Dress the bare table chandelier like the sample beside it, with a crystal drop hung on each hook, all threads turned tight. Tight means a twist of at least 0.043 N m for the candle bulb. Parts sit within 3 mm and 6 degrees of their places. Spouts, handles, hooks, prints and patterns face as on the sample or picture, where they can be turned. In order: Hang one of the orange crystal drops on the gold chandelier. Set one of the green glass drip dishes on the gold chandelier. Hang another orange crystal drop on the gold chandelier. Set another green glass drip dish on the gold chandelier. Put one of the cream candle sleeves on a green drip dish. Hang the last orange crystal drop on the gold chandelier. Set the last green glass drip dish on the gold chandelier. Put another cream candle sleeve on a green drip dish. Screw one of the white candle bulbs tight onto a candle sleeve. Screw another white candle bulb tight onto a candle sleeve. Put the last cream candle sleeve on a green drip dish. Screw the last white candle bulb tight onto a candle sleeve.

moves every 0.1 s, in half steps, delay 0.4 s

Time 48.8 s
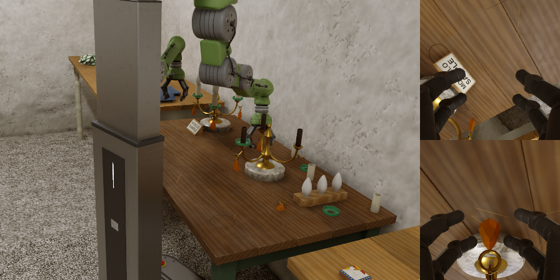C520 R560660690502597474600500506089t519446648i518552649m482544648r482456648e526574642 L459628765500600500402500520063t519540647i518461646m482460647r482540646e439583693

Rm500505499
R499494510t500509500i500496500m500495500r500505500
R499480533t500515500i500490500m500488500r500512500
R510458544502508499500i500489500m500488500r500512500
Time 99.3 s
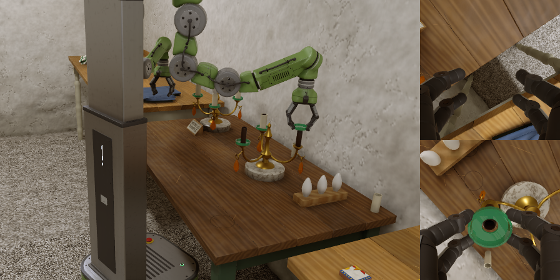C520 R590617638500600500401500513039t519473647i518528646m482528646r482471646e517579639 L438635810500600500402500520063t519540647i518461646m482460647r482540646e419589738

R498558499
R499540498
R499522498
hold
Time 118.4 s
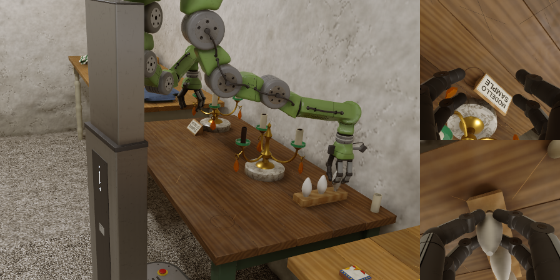C520 R623652607500600500520500402008t519487645i518512646m482514646r482486646e550573588 L480635748500600500407500536063t519540647i518461646m482460647r482540646e449592680

R467424597499466502500i500489495m500490496r500512495
R461428597499462502500m500490496e488478542 Le500498500
R453432595501460502500
R441438592501458502500
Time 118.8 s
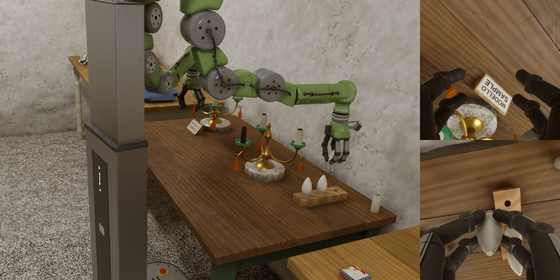C520 R618637621501600500535500406008t519487645i518511646m482514646r482486646e546567593 L480635748500600500407500536063t519540647i518461646m482460647r482540646e449592681

R434440590500456500500
R423448584500456500500
R415452580501456502500
R409458574501458502500
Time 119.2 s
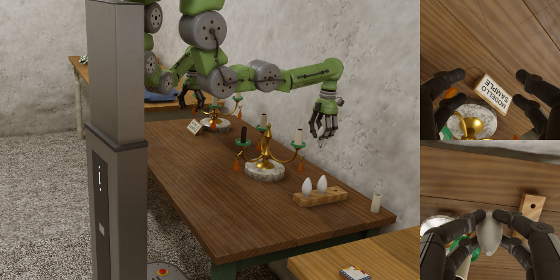C520 R608622642500600500561500421007t519488645i518511645m482513645r482486646e542562602 L480635748500600500407500537063t519540647i518461646m482460647r482540646e449591680

R405460571500460500500
R402464570499462502500
R402466570499466502500e461492529 Le500498500
R407472567502472501500
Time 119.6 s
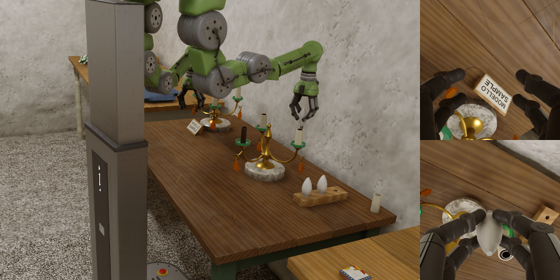C520 R590611661500600500584500446007t519488645i518511645m482513645r482486646e533557609 L480635748500600500407500536063t519540647i518461646m482460647r482540646e448591680

R417482560501476502500i500491496m500491497r500510496
R438496543499484502500i500489495m500490496r500512495
R462510525500492500500t499503499i500493498m500494498r500508498
R483510510502496501500
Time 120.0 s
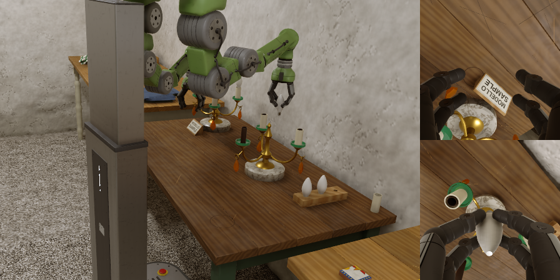C520 R570604676501600500595499469007t519488645i518511645m482513645r482486646e524555615 L480635748500600500407500536063t519540647i518461646m482460647r482540646e449591680

Rr500508497
Ri500493497
R499500496
hold
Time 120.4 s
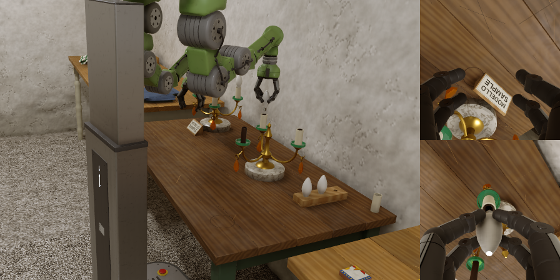C520 R560604683500600500597500477008t519488646i518511646m482514646r482485646e521555618 L480635748500600500407500536063t519540647i518461646m482460647r482540646e449591680

R499502498
R500506500
R502512501
R502516501
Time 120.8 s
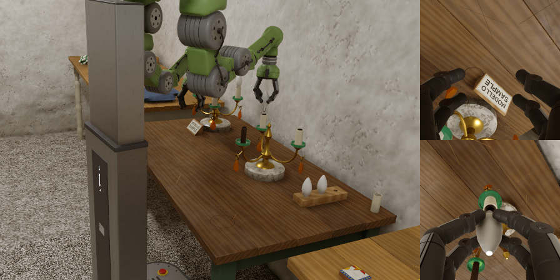C520 R560604683500600501597500477008t519487646i518511646m482514646r482485646e521555618 L480635748500600500407500536063t519540647i518461646m482460647r482540646e449591680

R501520498
R501522498
R501520498
R499512498
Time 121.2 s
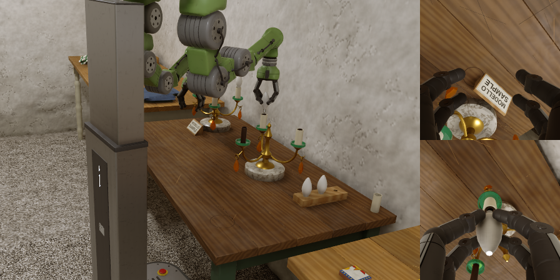C520 R561607683500600500597500477008t519487646i518511646m482514646r482485646e521556618 L480635748500600500407500536063t519540647i518461646m482460647r482540646e449591680

hold
R499506498t500505498i500491496m500492497r500510497
Rt500506497i500490495m500491496r500511496
R499506498500504500500i500489495m500490496
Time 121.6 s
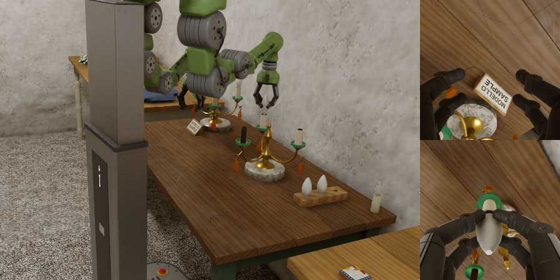C520 R561610684500600501597500477008t519487646i518511646m482513645r482486646e521558618 L480635748500600500407500536063t519540647i518461646m482460647r482540646e449591680

R499502498500528500500
R499500498500554500500m500491497
R499500498500582500500
R497500497500600500500
R497500497500606500500
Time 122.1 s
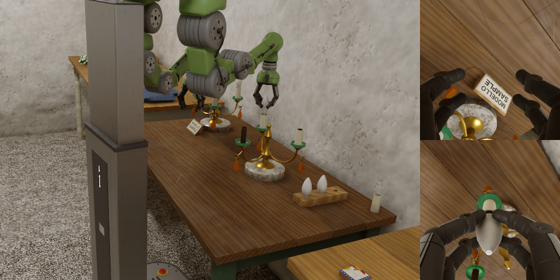C520 R561610683500600500595500469007t519488645i518511645m482513645r482486645e521559618 L480635748500600500407500536063t519540647i518461646m482460647r482540646e449591680

R497500497500608500500
R497500497500608500500
R497500497500608500500
R497500497500608500500
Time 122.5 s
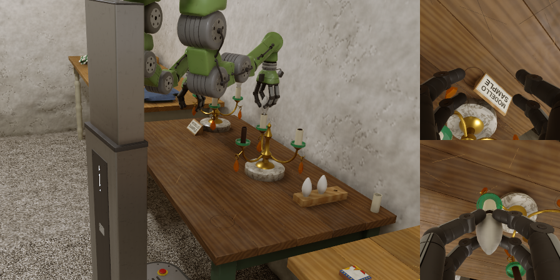C520 R561610683500600500544500410007t519488645i518511645m482513645r482486645e521562619 L480635748500600500407500536063t519540647i518461646m482460647r482540646e449591680

R498500499500608500500
R498500499500608500500
R498500499500608500500
R498500499500608500500e498506501
